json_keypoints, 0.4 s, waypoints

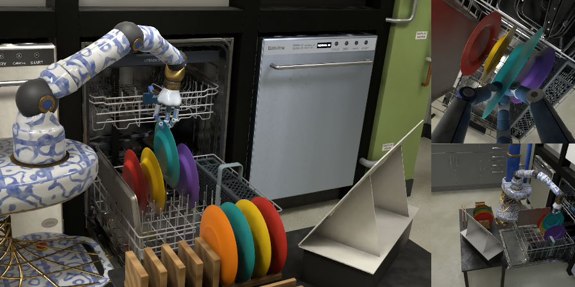R 563 297 569, -12 5 -99, 99 0 -12, 0, tips 0 -9 146, 3 4 145, -4 4 146. Base. Camera -203 -1510 1264, 45 82 -36, 89 -46 6
{"arm": {"points": [577.7, 291.0, 687.5, 553.2, 297.3, 569.8, 573.0, 297.4, 567.4], "thumb": [0.0, -9.3, 146.5], "index": [3.4, 3.8, 144.5], "middle": [-3.7, 3.6, 145.6]}, "base": [0.0, 0.0, 0.000]}

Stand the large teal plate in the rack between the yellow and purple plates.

{"arm": {"points": [593.5, 291.9, 638.5, 563.2, 297.4, 521.5, 594.3, 298.3, 517.7], "thumb": [0.0, 8.5, 136.1], "index": [-13.6, -7.9, 130.4], "middle": [15.0, -9.1, 130.0]}}
